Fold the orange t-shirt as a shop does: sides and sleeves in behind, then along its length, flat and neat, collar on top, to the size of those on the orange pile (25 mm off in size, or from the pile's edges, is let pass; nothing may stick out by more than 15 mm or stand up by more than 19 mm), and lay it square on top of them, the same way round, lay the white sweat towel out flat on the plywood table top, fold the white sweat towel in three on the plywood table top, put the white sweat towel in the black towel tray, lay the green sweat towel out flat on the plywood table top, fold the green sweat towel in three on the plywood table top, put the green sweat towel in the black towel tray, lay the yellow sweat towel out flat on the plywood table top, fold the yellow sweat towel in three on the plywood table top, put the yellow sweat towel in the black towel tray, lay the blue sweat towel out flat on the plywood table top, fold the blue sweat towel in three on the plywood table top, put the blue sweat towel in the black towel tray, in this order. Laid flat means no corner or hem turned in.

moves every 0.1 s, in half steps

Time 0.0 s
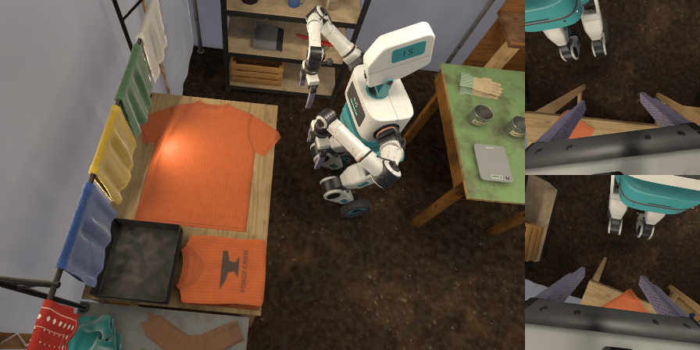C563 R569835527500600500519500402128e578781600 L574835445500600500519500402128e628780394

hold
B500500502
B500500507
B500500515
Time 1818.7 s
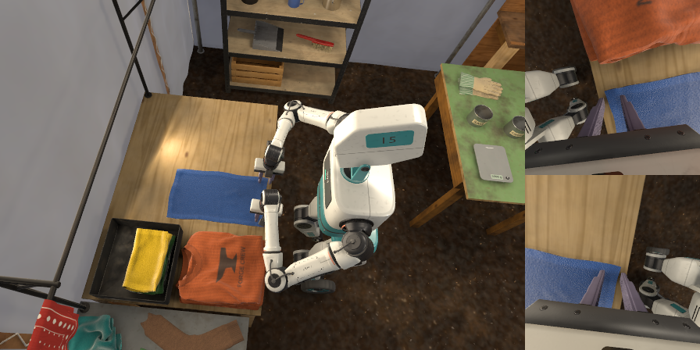C563 R523874428493600501599507492037e554825495 L520874379493600501401493513037e534826306

R500516500499500498500 L502518499
R500510500 L500510500
hold
R500502500
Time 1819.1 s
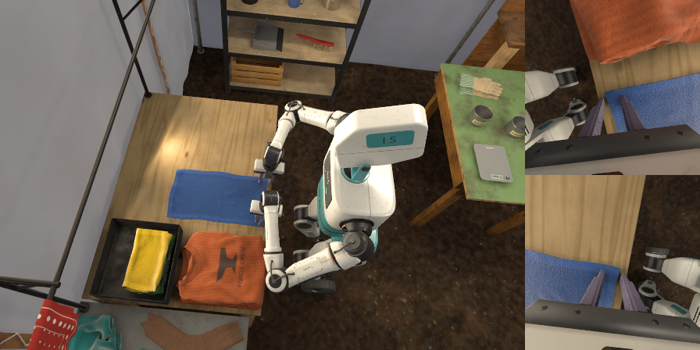C563 R523876428493600501599507492037e554826495 L520876379493600501401493512037e534826306

hold
R500502500500500500497 L500502500500500500497
hold
hold
hold
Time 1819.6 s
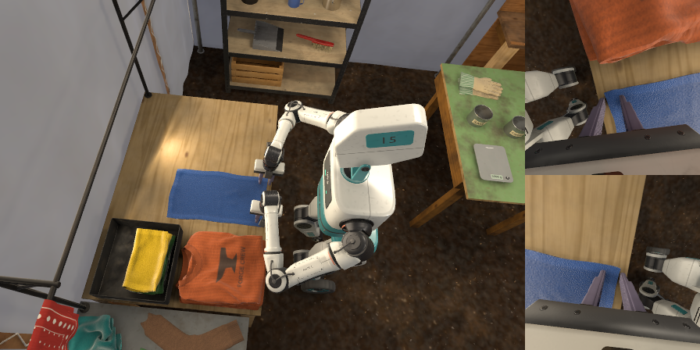C563 R523876428493600501599507492034e554826495 L520876379493600501401493512034e534827306

R500502500500500500497 L500502500499500498497
hold
R500502500499500498497 L500502500499500498497
hold
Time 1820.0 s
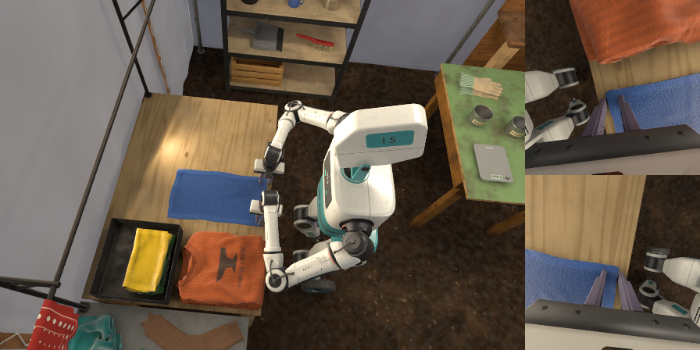C563 R523876428493600500599507492028e554826495 L520876379493600500401493512028e534826306

R498502501499500498497 L498504501502500499497
R496504501
R496504500500500500497 L496504500500500500497
R496504500
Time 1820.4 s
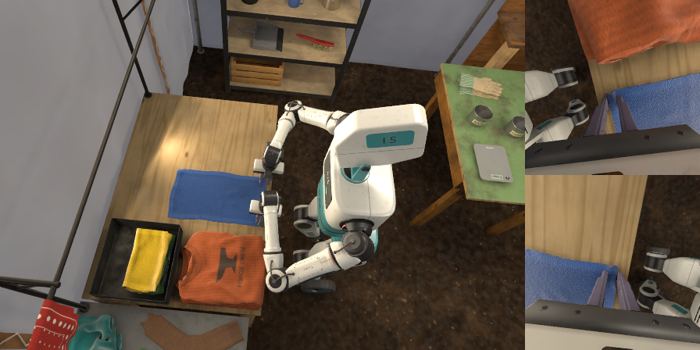C563 R522876428493600500599507492023e554826495 L519876379493600501401493512022e534826306

R496504501502500499497 L496504500499500498497
R494504500 L496504500
R494504502499500498497 L496504500500500500497
R496504501 L494506500
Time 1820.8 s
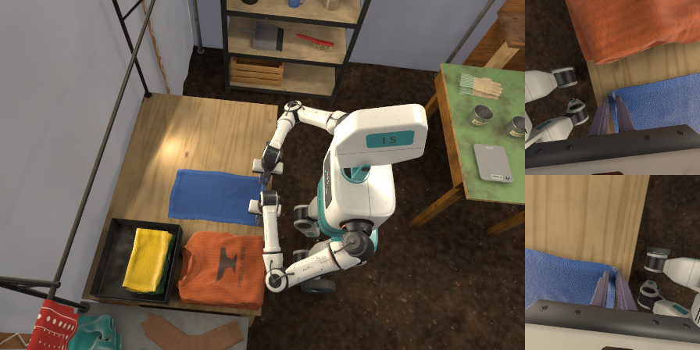C563 R521876428493600500599507492017e554825495 L518876379493600501401493512016e534826306

R496504501500500500497 L496506500499500498497
R494506500 L496504500
R496506500500500500497 L496506500499500498497
R496506500 L495506498
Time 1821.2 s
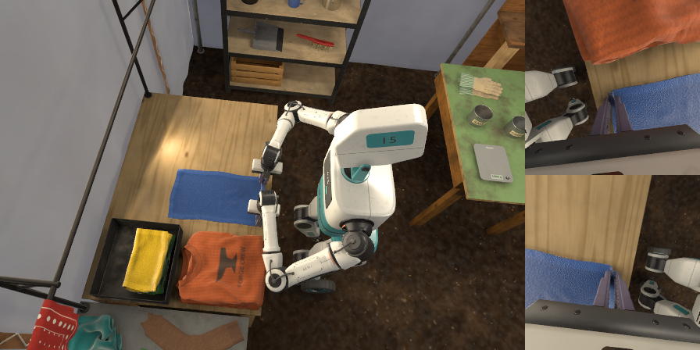C563 R520876428493600500599507492011e554825495 L517876379494600501401493513012e534826307

R496506501499500498497 L495506498500500500497
hold
R498506501 L497506499498500501497
hold
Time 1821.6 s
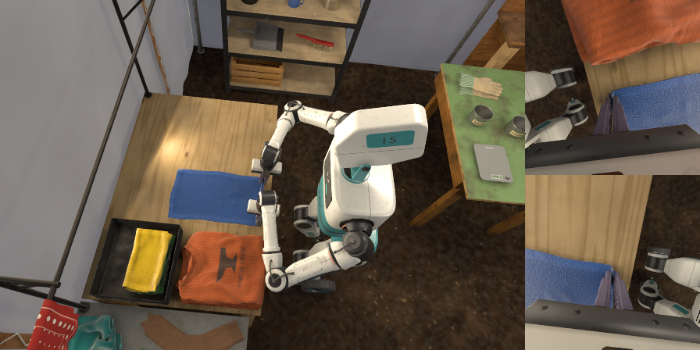C563 R520876428493600500599507492008e554825495 L517876379493600501401493513005e534826307

R498506501502500499497 L499506498499500498500
hold
hold
R500498500 L499498498499500498506
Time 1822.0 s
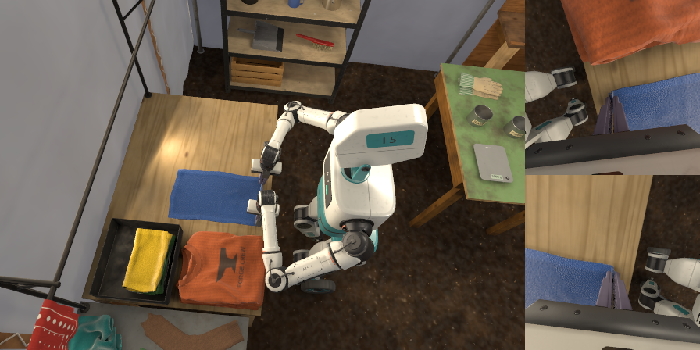C563 R520876428493600501599507492005e553825495 L517876379493600501401493513005e534826307

R498488501499500498500 L497490499
R496480501499500496506 L495480498499498496500
R496474501500500496500 L496472500499498496500
R494470502500500494500 L496470500498500494500
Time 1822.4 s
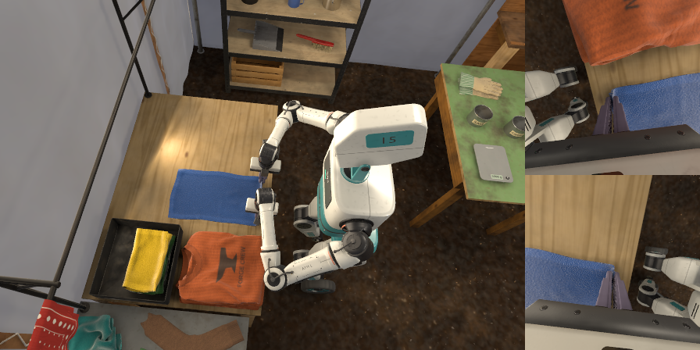C563 R519871428496600500600504493005e552824494 L516871379496600500401496512005e532824307

R494468502500500494500e480472499 L495468498497500493500e483472505
R494468500499500492500e477460503 L493468499499500492500e478458500
R494468500501500491500e477458501 L493468499499500492500e478454500
R493470503501500491500e480464499 L493470499499500492500e484460502
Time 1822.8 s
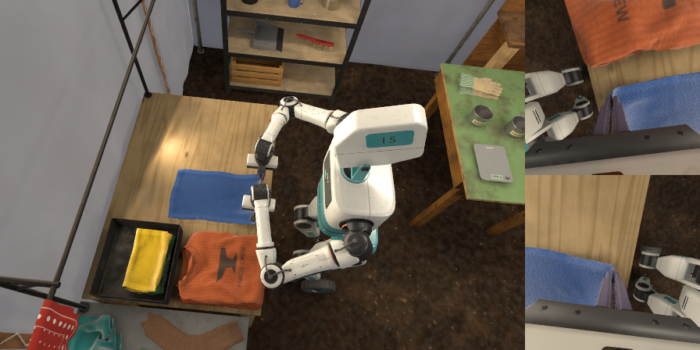C563 R518865428501600500600499492005e547817494 L515865379501600500401501512005e528816308

R493472503499500492500e484470498 L493474499499500492500e486468503
R494476500499500492500e487474499 L494478500499500492500e487472505
R496482500500500494500e488478498 L496482500500500494500e491476504
R498490501 L497488499
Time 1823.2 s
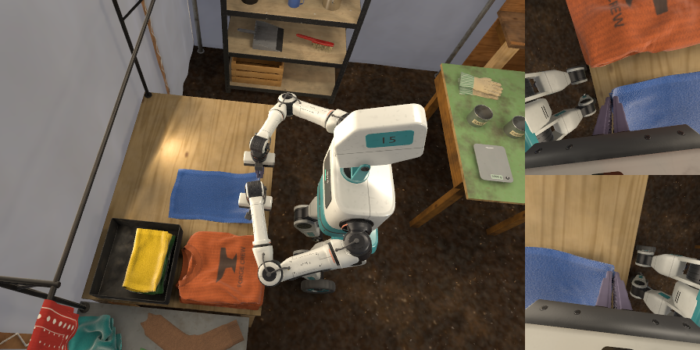C563 R516859428507600499599493493005e544811494 L513859379507600499401507512005e526810309

L499496498499500498500
hold
hold
hold
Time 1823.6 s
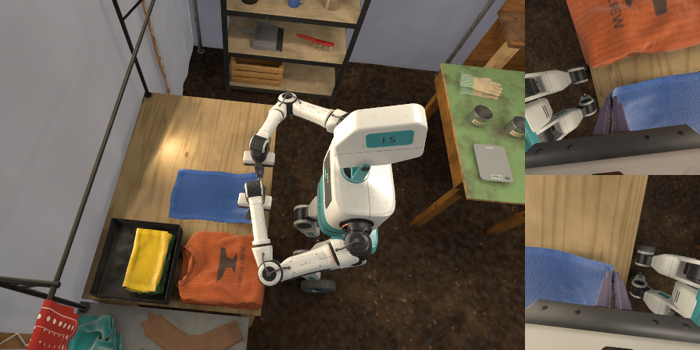C563 R516859428507600499599493493005e544810494 L513859379507600499401507512005e525810309

B506500500
B518500500
B533500500
B546500499
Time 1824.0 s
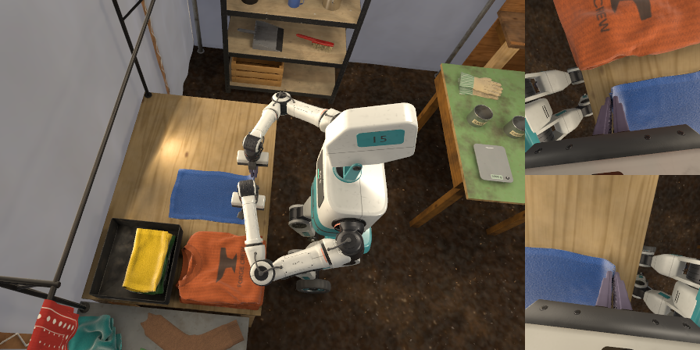C563 R507859428506600499600494493005e537811494 L504859380507600499401507512005e518810309

B554500499
R498500501 B557500499
B555500500
L500500500 B549500500
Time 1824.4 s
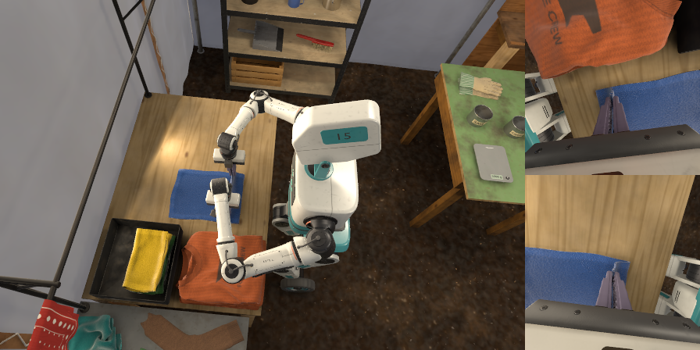C563 R482859430507600499599493492005e513810495 L479859381507600499401508513005e494810310

B537500500
B522500499
hold
hold
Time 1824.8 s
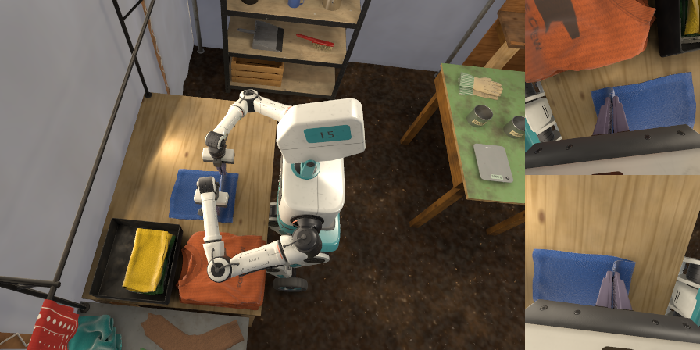C563 R474859430507600499599493492005e502810496 L470859382508600499401508513005e483810311

hold
hold
hold
hold
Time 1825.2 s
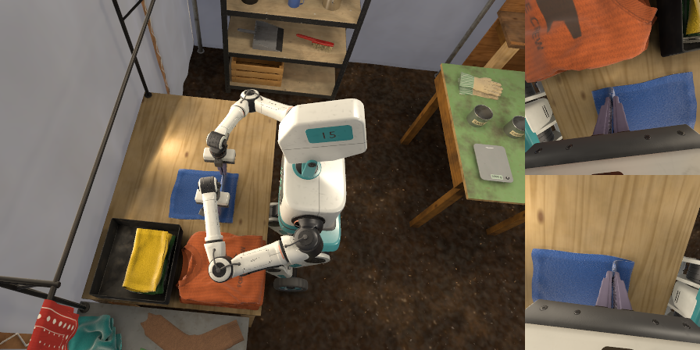C563 R475859430507600499599493492005e503810496 L471859382507600499401507513005e483810311

R496504501500500496500 L496504501499500496500
R491510504500500494500e496490500 L491510504500498494500e496490506
R488516507499500492500e496486500 L489516504499498492500e494486507
R489518509500500489500e495488498 L489518504500498489500e495490509
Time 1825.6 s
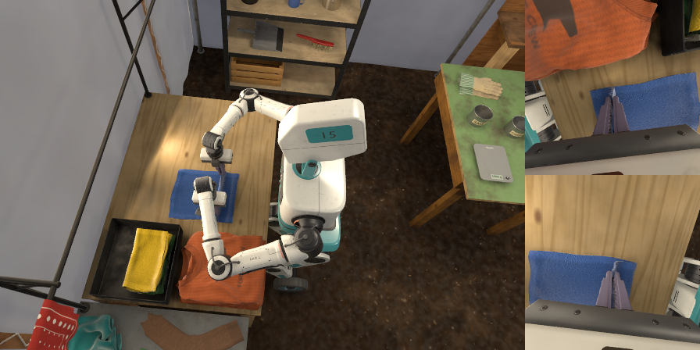C563 R473862431512599499599488492005e502809496 L470862383512599498401512512005e483808312

R489520509499498487500e491488495 L487520505499498487500
R488522507499498487500e490484496 L489522504499498487500
R490524506499500487500e491490493 L493526503497498488500
R492524507500500489500e494502490 L493526503498498490500
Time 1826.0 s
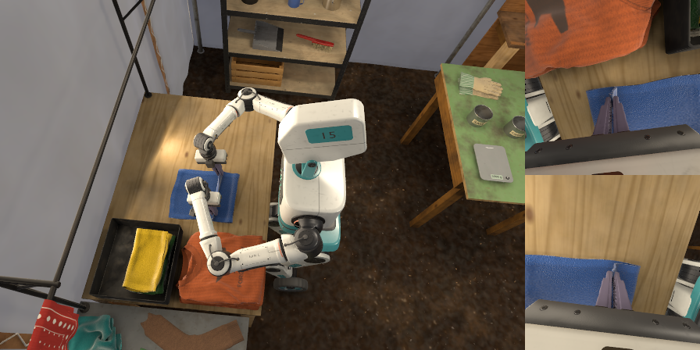C563 R470867433522598498597478493005e500807495 L467867384522598498403522510005e482809316

R496526506500500489500 L494526502498498490500
R499526507501500491500 L496526501498498490500
R498522505499500492500 L498522501499498492500
R500518504500500494500 L500518500498498494500
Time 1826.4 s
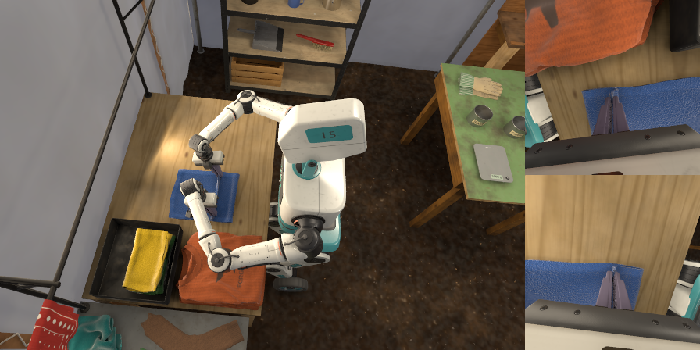C563 R470871434528596497596472493005e499809493 L466871384528596498404528508005e482811319

L499512498499500496500
R501504502
hold
hold
R500502504501500497527 L499500496498500501527
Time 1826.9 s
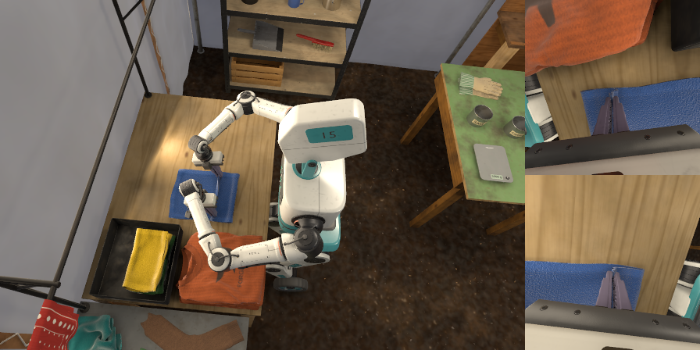C563 R470872434529596498596471493005e499809492 L466872385529596498405529509005e482812320

R500502504501498497500 L499498496
hold
hold
hold
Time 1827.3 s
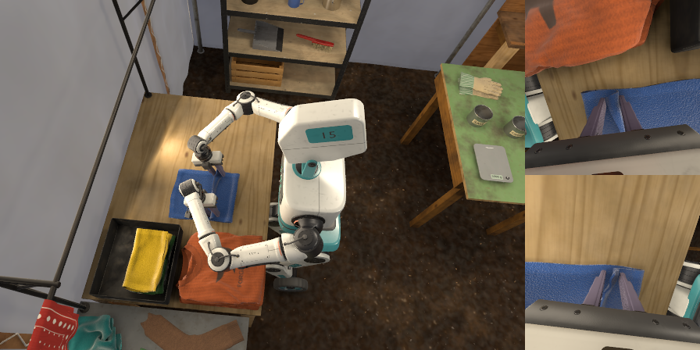C563 R470873434530595498595470494032e499809492 L466872384529596497405529508032e482812320

hold
L500500500
hold
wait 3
R502500499 L502500499
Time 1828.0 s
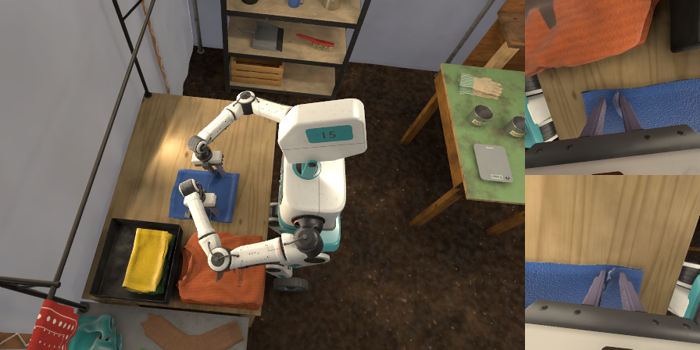C563 R470872434530595498595470494032e499809492 L466872384529596497405529508032e482812320

hold
hold
hold
R496492501 L496494501
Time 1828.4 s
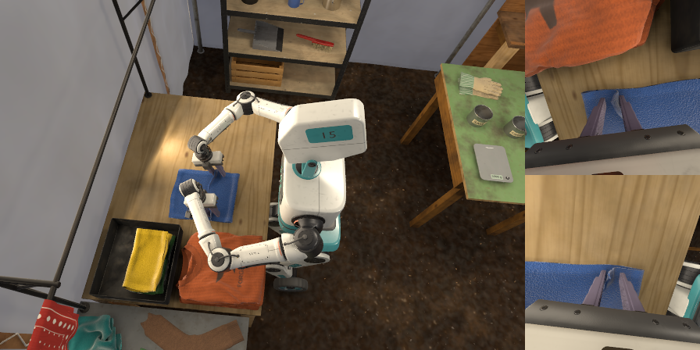C563 R470872434530595498595470494032e499809492 L466872384529596497405529508032e482812319

R492484501501502502500 L493486503e493480503
R487478499500502504500 L488480503501500502500e490470502
R485476500500500504503 L486478502500500504503e492474501
R483476500500500506500 L481476501500500506500e494478500
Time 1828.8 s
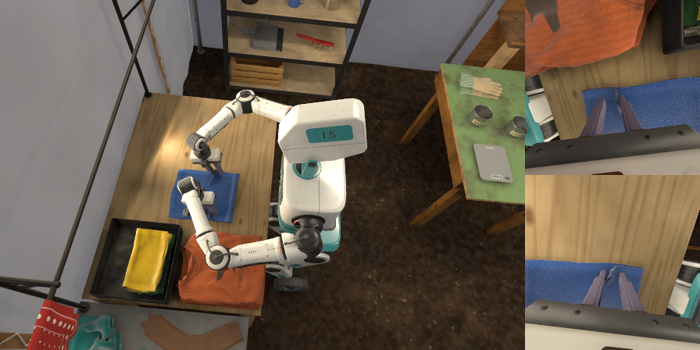C563 R467868434527596498596473493032e498807492 L464868384527596497404527509032e481807320

R480476499500500506500e494480500 L479476502500500506500
R478476500500500506500e494478500 L479478502500500506500
R479480502500500506503e492482497 L479480502500500506500
R481484501 L478482500
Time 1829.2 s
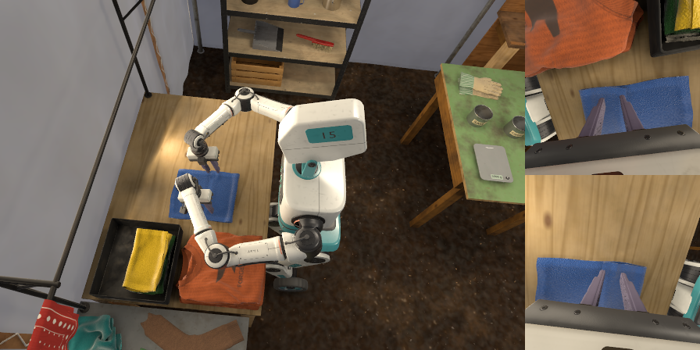C563 R462863434522597498597478493036e497803492 L459863385522597497403523509035e480803320

R483486500501500504500 L483486500501500504500
L492492501
hold
R500500500 L500500500
hold
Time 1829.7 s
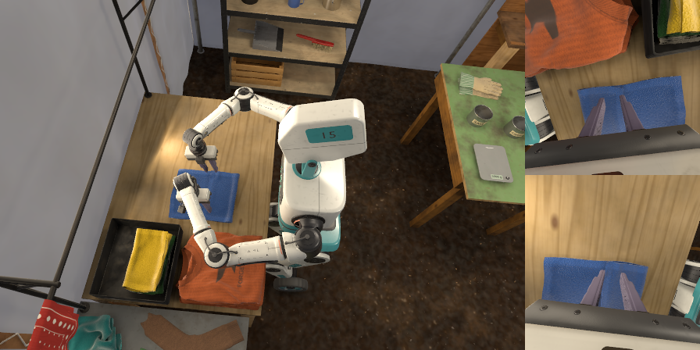C563 R461861434521598499597479493036e496802491 L457862385521598498403521509035e479802321

R498500501 L497500499
R489500500499500503500 L489500500501500502500
R481500501 L481500501503498503500
R475500502500500504500 L475502502503498503500
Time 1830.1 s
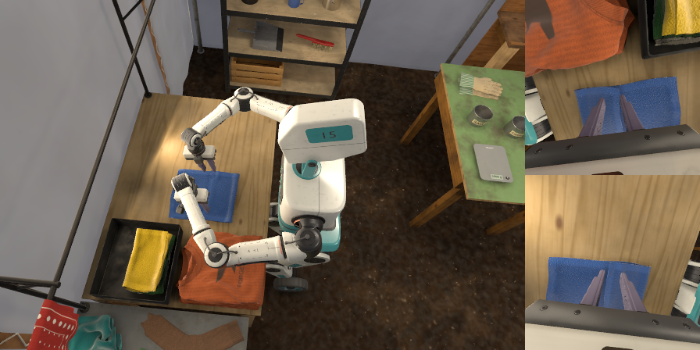C563 R458861434520598498598480493036e496802490 L454862385520598500402520508035e479802321

R472502500 L470502499504498505503
R468502500500500504500 L468502500504500505500
R466502501500500506500 L466502501506498504500
R464502502500500506500 L462502502506498504500
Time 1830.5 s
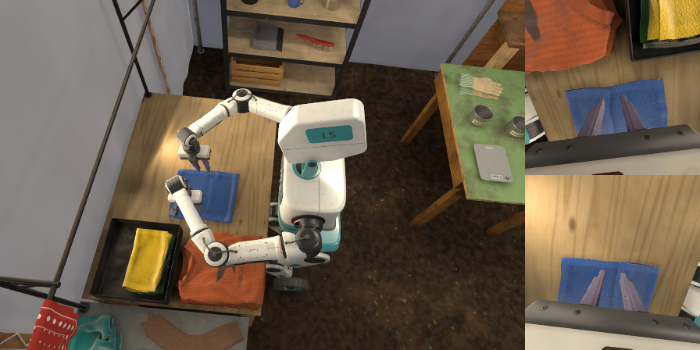C563 R451862435516599499598484493036e494801488 L447862385517598503402517508038e479801321

R462502502500500506503 L462502502507498506500
R460504501500500506500 L460502503507498506500
R458504502500500506500 L458504502505498507500
R456506503500500506500 L456504503505498507500
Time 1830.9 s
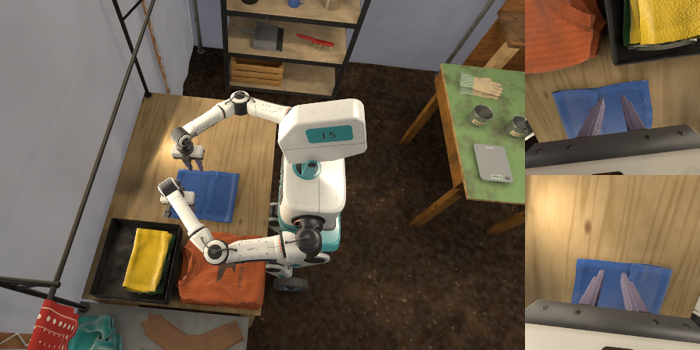C563 R442863435512599499599488493039e492800484 L438863386513599508401512507038e479800323

R456506503500500506500 L455506501506500504500
R455508501 L455508501506500504500
R455510501501500504500 L454510503504500505500
R458512502500500504500 L456512503504500505500
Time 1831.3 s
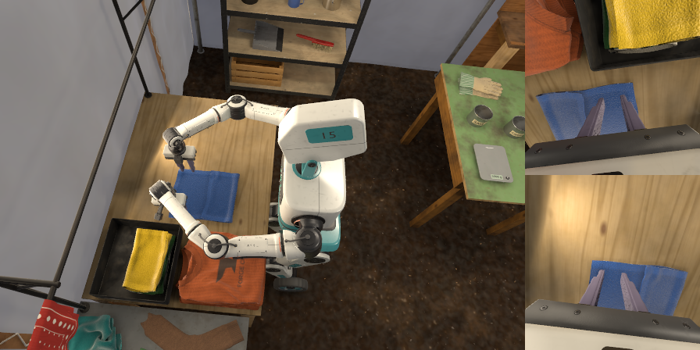C563 R432865435510600499599490493039e489799478 L428865386510599511401510508038e478800328

R460514503500500504500 L460514501504500505500
R462514502500500504500 L464516502503498503500
R468516500501500504500 L467516503505498502500
R472520500501500504500 L473520502503500503500
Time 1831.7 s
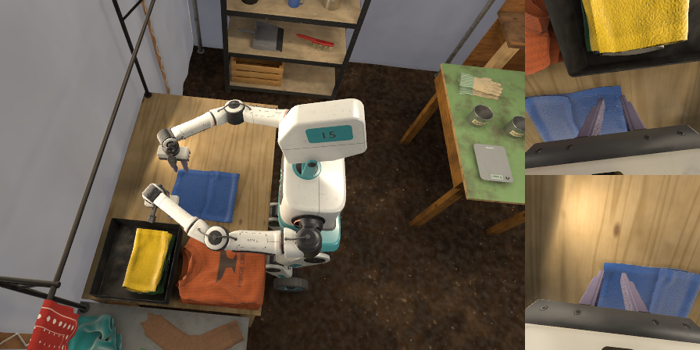C563 R425868436507600499599493493039e487799471 L421868386509598515401508507038e478799335

R477522501 L477522501
R481524501 L481526501
R487526501499500503500 L486526502
R494526500 L494524500499500503500
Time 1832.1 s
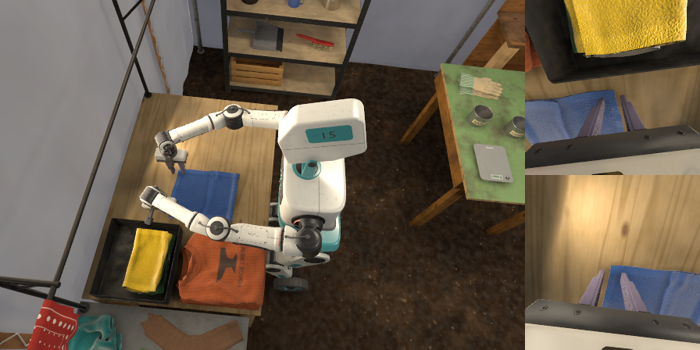C563 R421873436506600499600494493039e486801466 L418874386508599515401507507038e479799344

R498522501501500502500 L497520499
R500512500
hold
hold
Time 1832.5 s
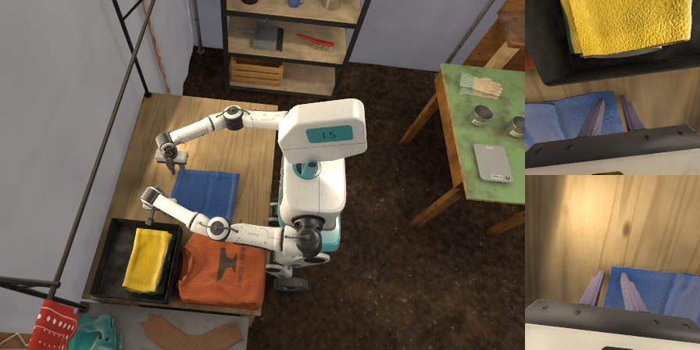C563 R421876436506600499600494493039e486802466 L417875386507599515400506507038e480801344

L498502501
hold
hold
R499504498 L500504500503500501500
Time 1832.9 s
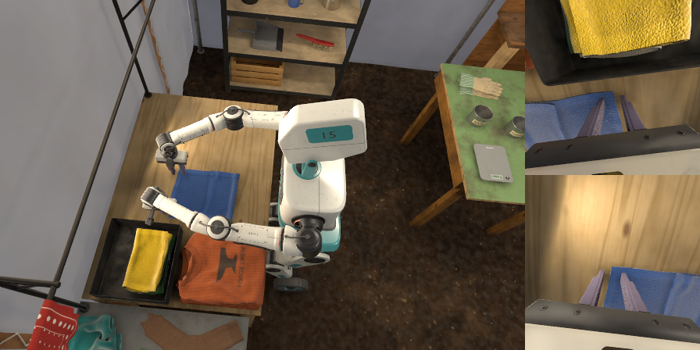C563 R421876436506600499600494493039e486802466 L417875386507599515400506507038e480800344

R499506498
L500504500
hold
R500504500
hold
R500504500500500500497 L500504500500498500497
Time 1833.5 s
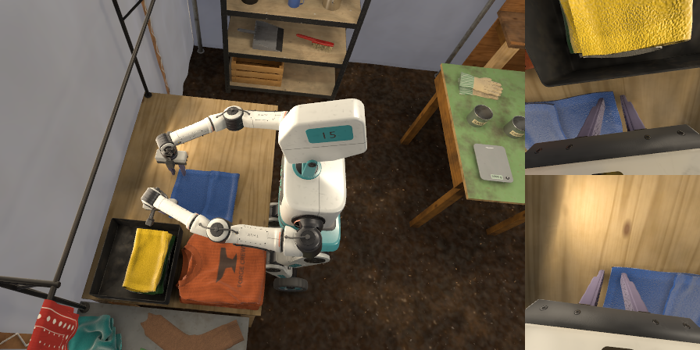C563 R421876436506600499600494493039e486802465 L417875386507599516400506507038e480801343

hold
L500504500500500500500
R498504501500500500496
L500504500500500500497
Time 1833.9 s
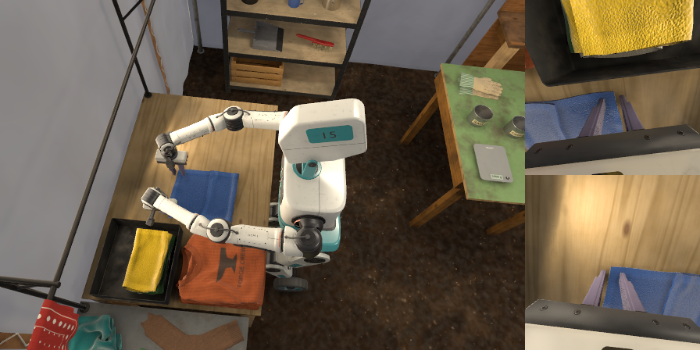C563 R421876436506600499600494493032e486802465 L417875386507599516400506507032e480801342

R500504500500502500497
R502504499 L503506501500500500497
R504506499501500502497 L504506500
R504506500 L504506500500500500497
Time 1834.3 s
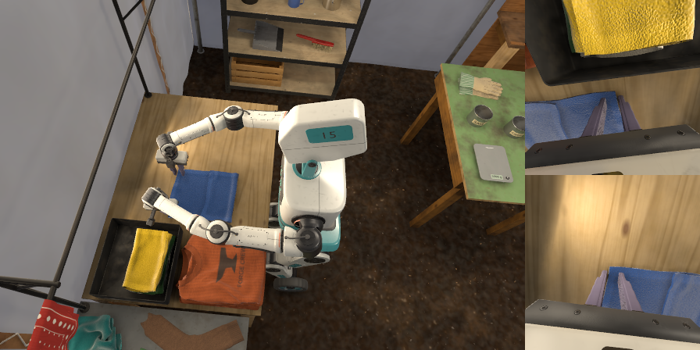C563 R422876436505600500600495493026e486802466 L418875386507599516400506507026e479801341

R504506500500500500497 L504506500
R506506500 L504506500500500500497
R506506500499500498497 L506508500
L506508500500500500497
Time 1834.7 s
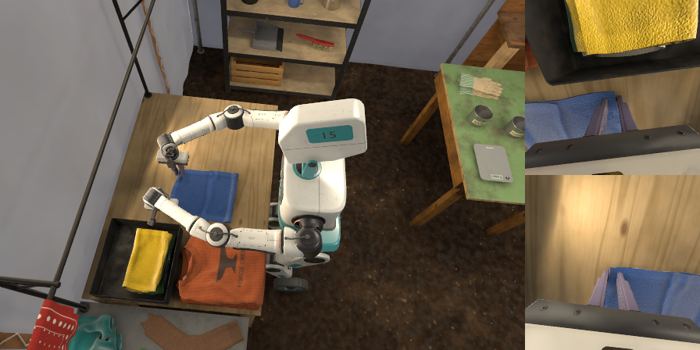C563 R422876436506600499600494493021e487802467 L419875386506599515400505507020e479802339

R504508500500500500497
R506508500 L504508500499500498497
R506508500500500500497 L506508500
R506508500 L506508500502500499497
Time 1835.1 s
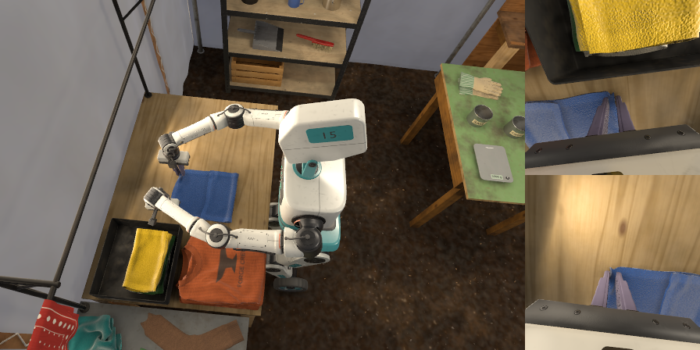C563 R423876435505600500600495493015e487803468 L420875386507599515400506507014e479802338

R504508500499500498497
R506508500 L504510499500500500497
R504508500500500500497 L504510499
L504510499499500498497
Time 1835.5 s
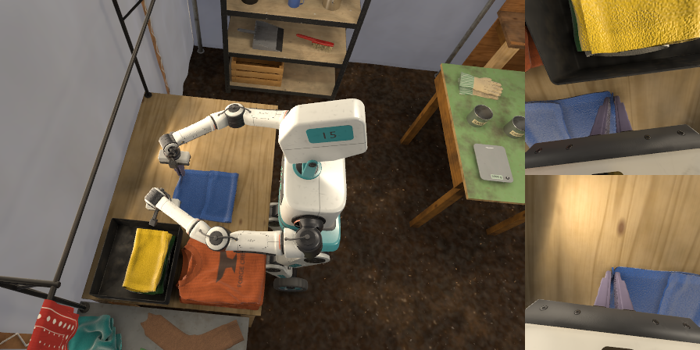C563 R424876435505600499600495493008e487803469 L420875386506599516400505507006e479803336

R501510502500500500497
L500510500500500500497
hold
hold
